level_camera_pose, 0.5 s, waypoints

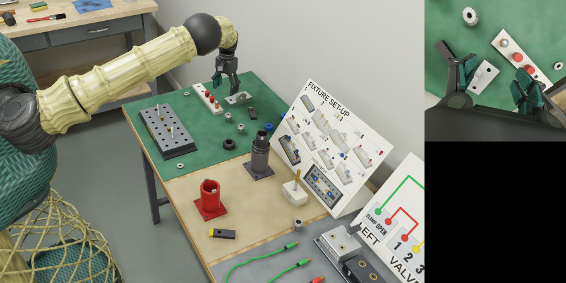R 57 947 1442, -1 100 -2, -79 0 62, 78. Camera 1894, 0 66 75, 100 0 0
R514737611499600498421500562078

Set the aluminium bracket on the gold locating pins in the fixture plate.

R529739619499600499450500586078
